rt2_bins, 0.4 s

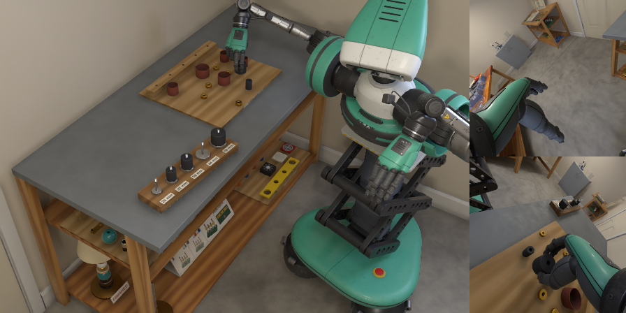R 106 -610 95, 0 -1 -100, 82 57 -1, 37, tips 16 20 124, 23 72 125, 6 72 126, -9 40 58, -21 40 53. L 441 250 308, 0 0 -100, -100 0 0, 96, tips 15 12 123, 21 -106 124, 4 -106 125, -13 -107 122, -28 -104 102. Base. Camera 1440 750 1337, -52 -54 -67, -73 69 1

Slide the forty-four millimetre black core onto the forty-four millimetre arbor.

0 132 130 130 128 128 128 195 128 128 128 128 128 128 128 128 128 127 129 127 128 129 127 128 128 128 128 128 128 0 128 128 128 128 128 128 128 128 128 128 128 128 128 128 128 128 128 128
